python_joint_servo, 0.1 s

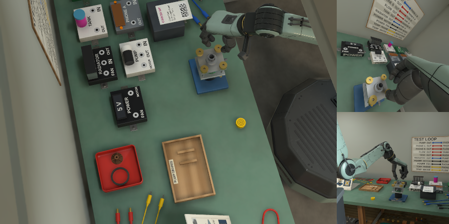R joints 35 9 99 -19 -76 31, 505 -359 186, 0 0 -100, 39 -92 0, 31, tips 19 32 149, 31 81 150, 8 81 149, -14 49 80. Torso joints 825. Base. Camera 1047 186 1591, -20 -29 -94, -84 54 1
arm.servo_j([0.614, 0.164, 1.725, -0.333, -1.331, 0.536])
arm.gripper.move(0.031)
arm.move_thumb(0.019, 0.032, 0.149)
arm.move_index(0.031, 0.081, 0.150)
arm.move_middle(0.008, 0.081, 0.149)
arm.move_ring(-0.014, 0.049, 0.080)
torso.move(0.825)
base.move(0.000, 0.000, 0.000)

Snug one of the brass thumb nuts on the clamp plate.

arm.servo_j([0.631, 0.177, 1.723, -0.179, -1.276, 0.277])
arm.move_middle(0.009, 0.081, 0.149)
arm.move_ring(-0.014, 0.048, 0.079)
